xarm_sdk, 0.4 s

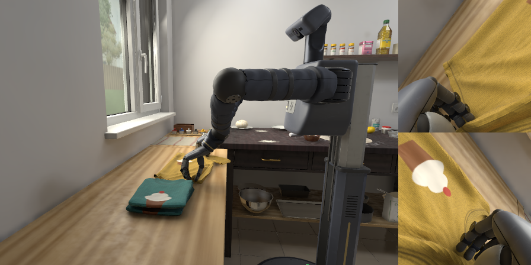R 512 -240 866, 3 -20 -98, 100 0 3, 20, tips 14 26 124, 21 63 125, 4 59 125, -12 62 121, -28 61 109. L 519 118 867, 4 21 -98, -100 0 -4, 14, tips 15 -29 124, 21 -58 126, 4 -59 126, -12 -56 122, -28 -61 109. Base. Camera 378 980 1206, 13 -98 -17, -99 -13 0
right.set_servo_cartesian([512.1, -240.0, 866.3, 178.4, 11.7, 89.7])
right.set_gripper_position(176)
right.move_thumb(14.0, 25.8, 124.4)
right.move_index(21.1, 62.6, 125.3)
right.move_middle(4.2, 58.9, 125.4)
right.move_ring(-12.1, 62.3, 121.3)
right.move_little(-28.0, 61.2, 109.4)
left.set_servo_cartesian([519.3, 118.1, 867.2, -177.7, 11.9, -89.5])
left.set_gripper_position(127)
left.move_thumb(14.8, -28.9, 124.4)
left.move_index(20.9, -58.0, 126.1)
left.move_middle(4.1, -58.5, 125.6)
left.move_ring(-12.4, -55.8, 122.2)
left.move_little(-27.7, -60.9, 109.3)
base.move(0.0, 0.0, 0.0)

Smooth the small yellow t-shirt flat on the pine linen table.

right.set_servo_cartesian([517.6, -240.8, 864.1, 178.4, 11.7, 89.7])
right.set_gripper_position(46)
right.move_thumb(15.2, 34.4, 124.5)
right.move_index(21.1, 56.2, 125.1)
right.move_middle(4.2, 51.0, 125.5)
right.move_ring(-12.1, 55.8, 121.3)
right.move_little(-27.1, 51.5, 109.4)
left.set_servo_cartesian([524.9, 117.8, 864.8, -178.0, 11.9, -89.6])
left.set_gripper_position(0)
left.move_thumb(14.8, -37.6, 124.5)
left.move_index(20.9, -48.8, 125.0)
left.move_middle(4.1, -49.3, 125.7)
left.move_ring(-12.4, -47.9, 121.9)
left.move_little(-27.8, -51.7, 109.4)
